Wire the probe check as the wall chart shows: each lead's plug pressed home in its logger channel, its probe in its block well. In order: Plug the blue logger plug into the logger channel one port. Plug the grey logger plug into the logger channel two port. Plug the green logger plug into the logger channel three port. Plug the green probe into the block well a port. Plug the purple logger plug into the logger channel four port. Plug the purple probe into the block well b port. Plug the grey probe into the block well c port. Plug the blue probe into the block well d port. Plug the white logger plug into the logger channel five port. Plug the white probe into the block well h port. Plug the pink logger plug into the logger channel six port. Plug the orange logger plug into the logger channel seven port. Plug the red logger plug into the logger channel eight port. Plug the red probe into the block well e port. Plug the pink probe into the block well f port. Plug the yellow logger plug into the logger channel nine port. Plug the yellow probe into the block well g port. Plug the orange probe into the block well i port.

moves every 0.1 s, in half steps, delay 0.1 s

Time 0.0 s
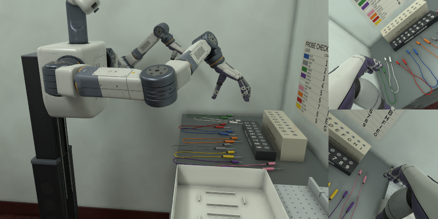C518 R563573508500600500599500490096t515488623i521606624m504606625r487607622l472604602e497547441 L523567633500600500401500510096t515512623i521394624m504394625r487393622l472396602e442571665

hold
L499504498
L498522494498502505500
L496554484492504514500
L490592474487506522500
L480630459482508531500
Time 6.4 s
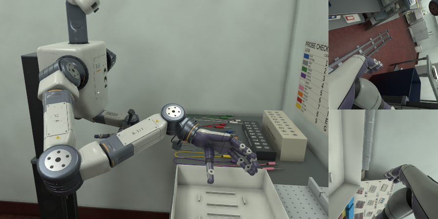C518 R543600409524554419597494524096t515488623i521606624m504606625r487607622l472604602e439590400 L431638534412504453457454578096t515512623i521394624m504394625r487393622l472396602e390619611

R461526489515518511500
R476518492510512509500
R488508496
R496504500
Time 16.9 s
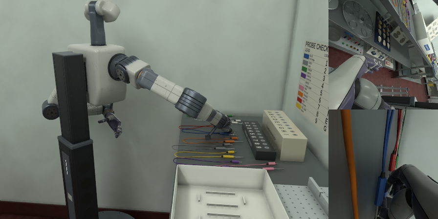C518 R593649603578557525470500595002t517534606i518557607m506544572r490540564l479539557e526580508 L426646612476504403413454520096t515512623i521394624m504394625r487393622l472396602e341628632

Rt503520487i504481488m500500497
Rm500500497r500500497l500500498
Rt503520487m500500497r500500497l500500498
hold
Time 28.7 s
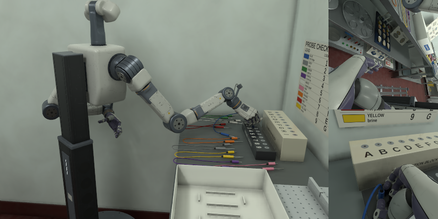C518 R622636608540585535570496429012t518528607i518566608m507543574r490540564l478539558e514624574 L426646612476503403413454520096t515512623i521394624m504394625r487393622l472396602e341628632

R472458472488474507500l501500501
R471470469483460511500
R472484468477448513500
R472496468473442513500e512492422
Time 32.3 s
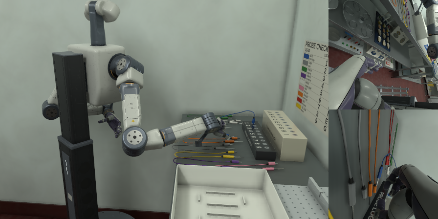C518 R576637561578557526468500595011t518528607i518566608m507543574r490540566l479539559e472617500 L426646612476504403413454520096t515512623i521394624m504394625r487393622l472396602e341628632

R521532505500512500500
R521534505500512500500
R514532503
R505530502
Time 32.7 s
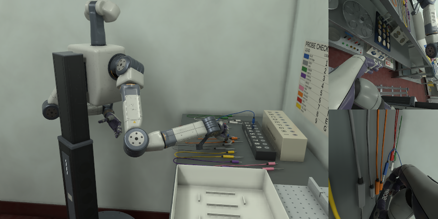C518 R580643561579557520475500597011t518528607i518566608m507543574r490540566l479539559e473619502 L426646612476504403413454520096t515512623i521394624m504394625r487393622l472396602e341628632

R500526500
R500524500
R500520500
R500516500
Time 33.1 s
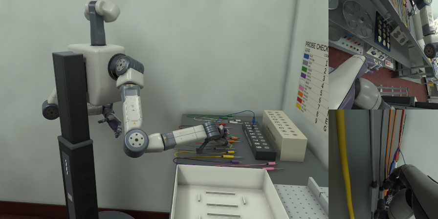C518 R580648561580557520476500597012t518528607i518566608m507543574r490540566l479539559e473621504 L426646612476504403413454520096t515512623i521394624m504394625r487393622l472396602e341628632

Ri500499500
hold
Ri500499500
Rt500500499
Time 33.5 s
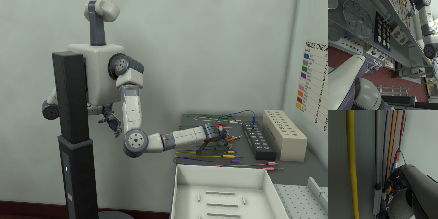C518 R580649562579557521475499597011t517528607i517566608m507543574r490540566l479539559e473621505 L426646612476504403413454520096t515512623i521394624m504394625r487393622l472396602e341628632

hold
R502504499t500505500i500495500
R502500499
hold
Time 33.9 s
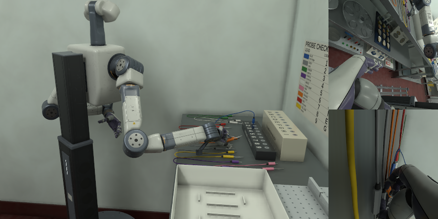C518 R580649562579557521475499597008t517530606i518564608m507543574r490540566l479539559e473621505 L426646612476504403413454520096t515512623i521394624m504394625r487393622l472396602e341628632

R504500499i500495500
Rt500501500i500495500
Rt501501500i501495500
Rt501501498i501497498
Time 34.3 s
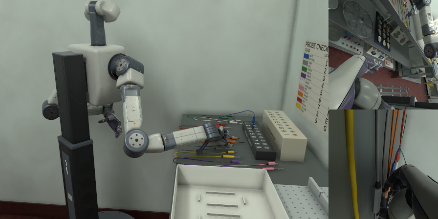C518 R580649561579557520476500597003t517533607i518559608m507543574r490540566l479539559e473621505 L426646612476504403413454520096t515512623i521394624m504394625r487393622l472396602e341628632

Rt501508495i502491494m500500498r500500498l500500498
Rt502515491i503486490m500500497r500500497
Rt502517491i503485491m500500497l501500497
Rt502519489i503483490m500500497r500500497
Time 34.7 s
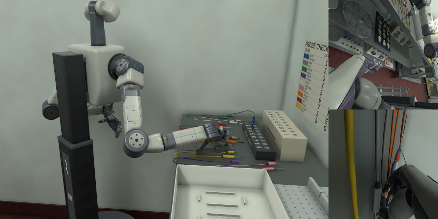C518 R580649561579557520476500597002t518533606i519557607m507543572r490540564l479539558e473621505 L426646612476504403413454520096t515512623i521394624m504394625r487393622l472396602e341628632

Rm500500497r500500497l501500498
Rt502520488i504482489m500500497l500500498
R500500500t502521487i503482488m500500497r500500497l500500498
R500496500i504481487m500500497l500500498
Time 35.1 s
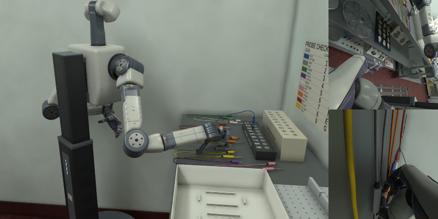C518 R580649561579557520476500597002t518534607i519557608m507543568r490540561l479539555e473621505 L426646612476504403413454520096t515512623i521394624m504394625r487393622l472396602e341628632

R498488501m500500497r500501497l500501498
R498472501501502502500m500500497l500501498
R499456503500504504500
R502438506503508512500m500501498r500501498l500501498
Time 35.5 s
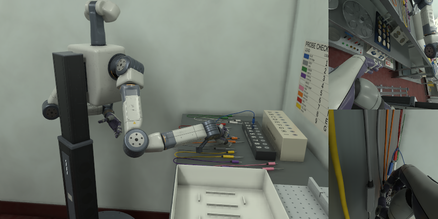C518 R580645562579558520476499597002t518534607i518556608m507543564r490541558l479540552e473620504 L426646612476503403413454520096t515512623i521394624m504394625r487393622l472396602e341628632

R509426512506514521500
R518420519511522532500
R527420524512528541500m500501499r499502499l500501500
R534424526514534548500
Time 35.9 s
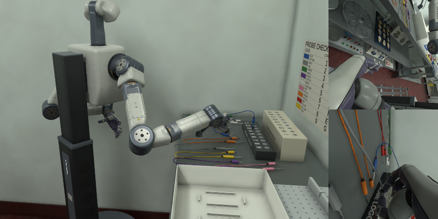C518 R581632564571569514487493599002t518534607i518556608m507544563r490542556l478541551e479615500 L426646612476504403413454520096t515512623i521394624m504394625r487393622l472396602e341628632

R536434527515538550500
R538446526515542550500
R536456527516546547500
R535466525515548544500
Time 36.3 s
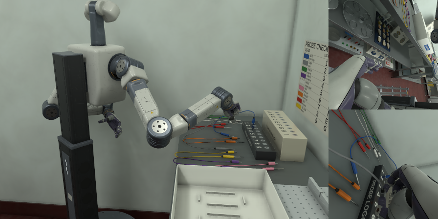C518 R587621569548588506516484597002t518534607i518556608m507545562r490543556l478542551e496607499 L426646612476503403413454520096t515512623i521394624m504394625r487393622l472396602e341628632

R535474525514550542500
R535480525515552539500
R535486525516554537500
R535492525517556532500
